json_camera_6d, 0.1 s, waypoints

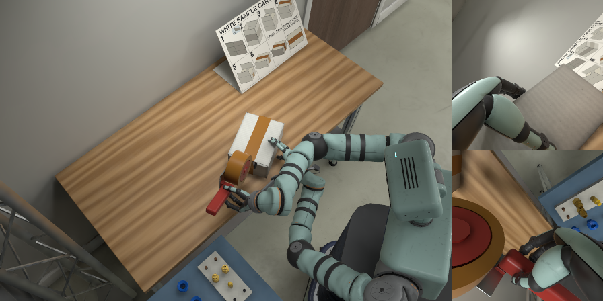R 1 131 1265, -80 -45 41, -11 76 64, 16, tips 11 21 105, 24 49 105, 4 50 105. L 188 -6 1552, -60 -33 73, 35 72 60, 78, tips 13 6 105, 18 -85 106, 4 -85 106. Base. Camera 1419, -4 -49 -87
{"right": {"position": [0.001, 0.131, 1.265], "rotation": [0.596, -0.465, 0.655, -0.105, 0.763, 0.637], "gripper": 0.016, "thumb": [0.011, 0.021, 0.105], "index": [0.024, 0.049, 0.105], "middle": [0.004, 0.050, 0.105]}, "left": {"position": [0.188, -0.006, 1.552], "rotation": [0.723, -0.614, 0.315, 0.346, 0.717, 0.605], "gripper": 0.078, "thumb": [0.013, 0.006, 0.105], "index": [0.018, -0.085, 0.106], "middle": [0.004, -0.085, 0.106]}, "base": [0.000, 0.000, 0.000]}

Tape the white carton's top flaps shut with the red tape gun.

{"right": {"position": [0.003, 0.112, 1.251], "rotation": [0.582, -0.372, 0.723, -0.146, 0.827, 0.543], "gripper": 0.000, "thumb": [0.011, 0.050, 0.094], "index": [0.017, 0.031, 0.097], "middle": [0.004, 0.042, 0.101]}, "left": {"position": [0.188, -0.004, 1.557], "rotation": [0.723, -0.615, 0.315, 0.354, 0.721, 0.596], "gripper": 0.063, "thumb": [0.013, 0.006, 0.104], "index": [0.018, -0.072, 0.107], "middle": [0.004, -0.072, 0.106]}, "base": [0.000, 0.000, 0.000]}
